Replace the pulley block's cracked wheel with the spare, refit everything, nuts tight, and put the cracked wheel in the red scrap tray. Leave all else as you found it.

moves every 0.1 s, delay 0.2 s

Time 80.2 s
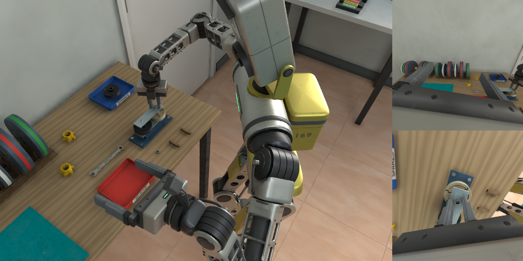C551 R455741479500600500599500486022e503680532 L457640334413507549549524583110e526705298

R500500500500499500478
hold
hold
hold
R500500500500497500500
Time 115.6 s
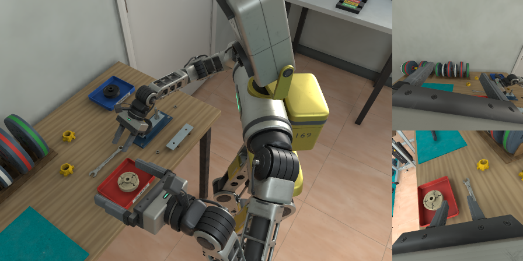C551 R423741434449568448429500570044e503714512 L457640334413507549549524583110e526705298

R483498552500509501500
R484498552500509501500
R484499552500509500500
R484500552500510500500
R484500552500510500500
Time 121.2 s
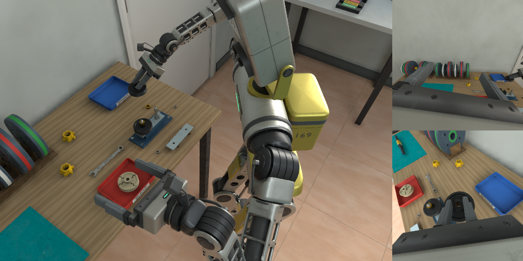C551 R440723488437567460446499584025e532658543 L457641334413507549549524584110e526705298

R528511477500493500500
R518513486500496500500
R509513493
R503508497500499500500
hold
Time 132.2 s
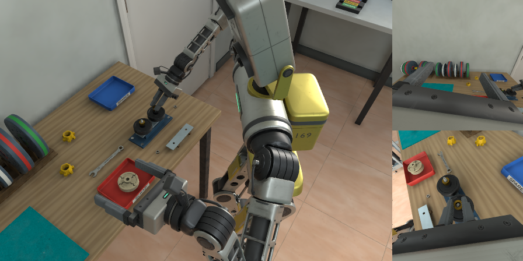C551 R453741478444570455438500578019e532669543 L457640334413507549549524583110e526705297

R500505500
R500504500
hold
hold
R500501501500500500519
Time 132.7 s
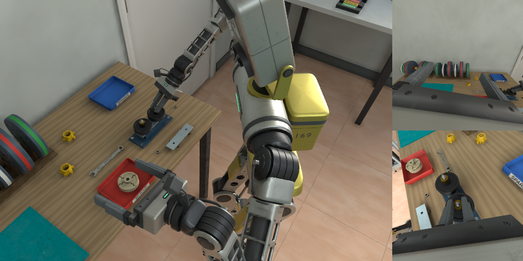C551 R453744477444570455438500578019e532670543 L457640334413507549549524583110e526705297

hold
hold
hold
R500494499
R501486499
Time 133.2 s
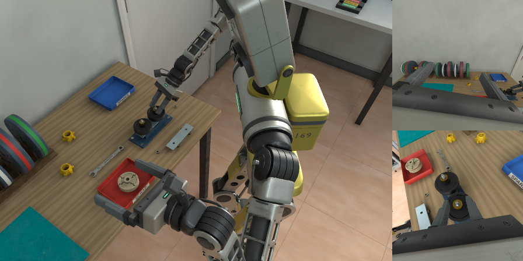C551 R453744478444570455438500578038e532670543 L457641334413507549549524583110e526705297

R506480495500498500504
R514477487500495500500
R523486479500492500507
R531503473499489500500
R535518471499488500506
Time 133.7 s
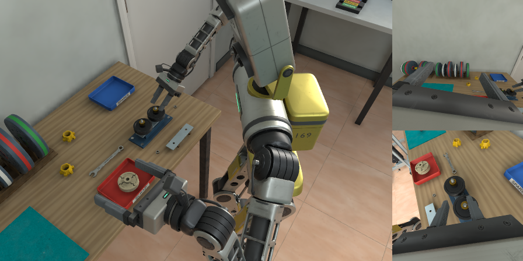C551 R459735472447570452432499574050e533661543 L457640334413507549549524584110e526705297

R534527471500488500500
R530530474500490500504
R525530479500492500500
R518525486500494500500
R511519492500496499500
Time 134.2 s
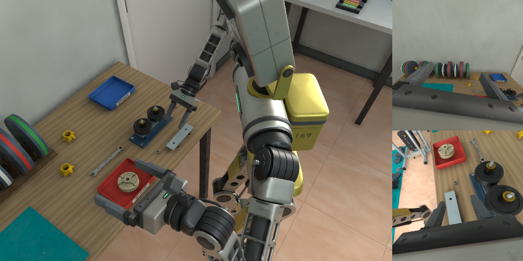C551 R476748458457569442419500559060e533674543 L457640334413507549549524583110e526705297

R505511496
hold
R500501500
hold
hold
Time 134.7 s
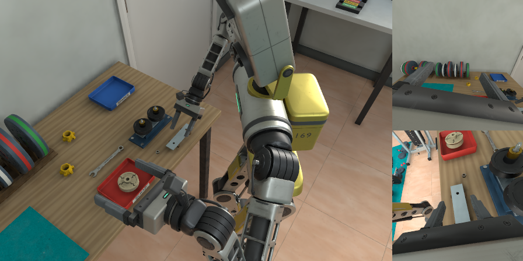C551 R479754456460569440417500556060e534680542 L457640334413507549549524583110e526705297

hold
R500506500
R500513500500499500500
R500515500
R500514500
R500512500
R500510500
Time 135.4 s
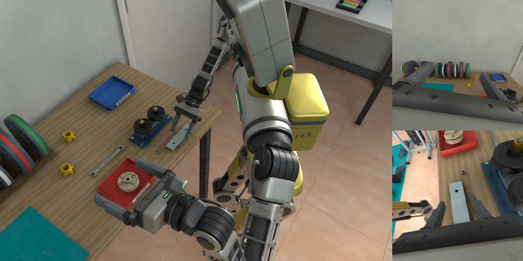C551 R479759456460569440417500555060e534684541 L457641334413507549549524583110e526705297

R500506501
R500502500
hold
hold
R500500500500500500460
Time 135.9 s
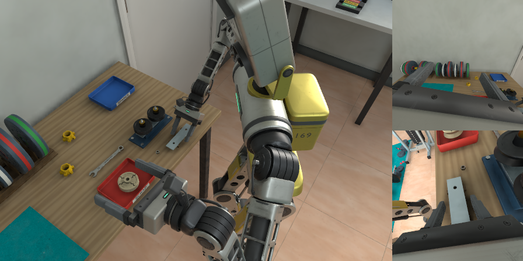C551 R479763456460569440417500555060e534686540 L457640334413507549549524583110e526705297

R500500500500500500460
R500500500500500500460
R500500500500500500490
R500500500500500500490
R500500500500500500490
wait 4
R499491501
R497481502
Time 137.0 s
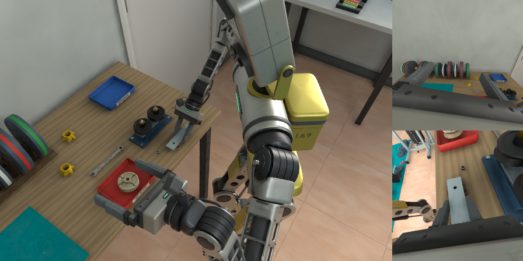C551 R479763456460569440417500555037e534686540 L457640334413507549549524583110e526705297

R489472504
R480466508
R471465511
R466467513
R462469515
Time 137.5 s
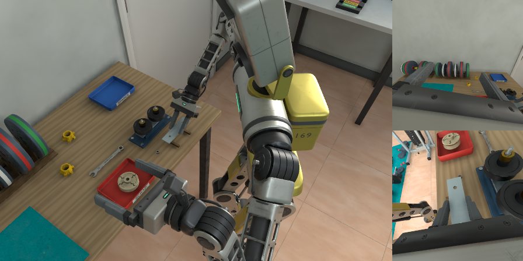C551 R473750459461570440417500555037e531676542 L457640334413507549549524583110e526705297

R461473516
R463481515
R467489513
R478499508
R490507504
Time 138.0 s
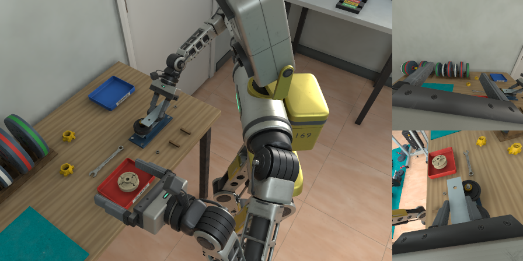C551 R452736467461570440417500555037e528677542 L457640334413507549549524583110e526705297

R497507502500501501500
hold
hold
hold
R500501500
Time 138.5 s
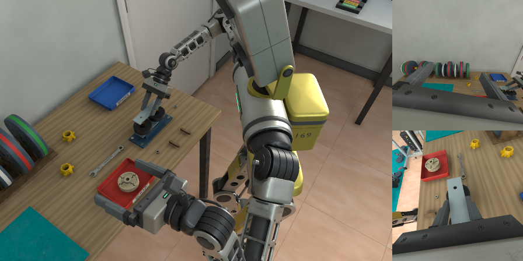C551 R448738469460569440417500556037e527679541 L457640334413507549549524583110e526705297

R500502500
R500503500
R500504500
R500504500
R501504500
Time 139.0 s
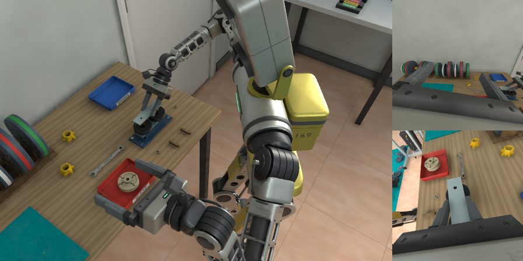C551 R448740469460569440417500556037e526680541 L457640334413507549549524583110e526705297

R501504500
R500505500
R499504500
R500503500
R500502500
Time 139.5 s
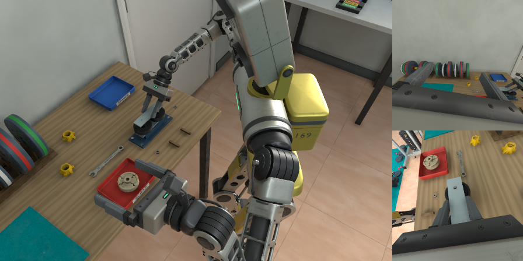C551 R448742469460569440417500556037e526682540 L457641334413507549549524583110e526705297

R500501500
hold
hold
R500500500500500500517
hold
hold
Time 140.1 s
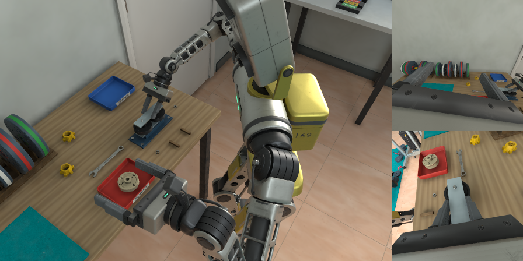C551 R448743469460569440417500556046e526682540 L457640334413507549549524583110e526705297

hold
R500496500
R500487500
R504481504503499499496
R510481513509497497500
R517488522515494495494
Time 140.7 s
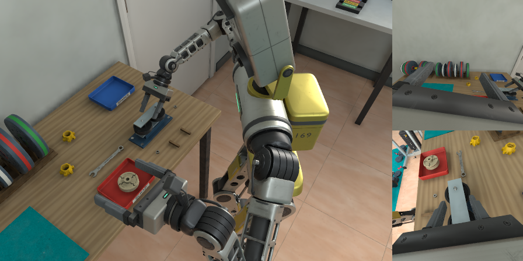C551 R448739469460570441417499556054e527679541 L457641334413507549549524583110e526705298

R522499529520492493500
R525508533523491491493
R527514535524490490500
R527519535523489490494
R527523535522489489500
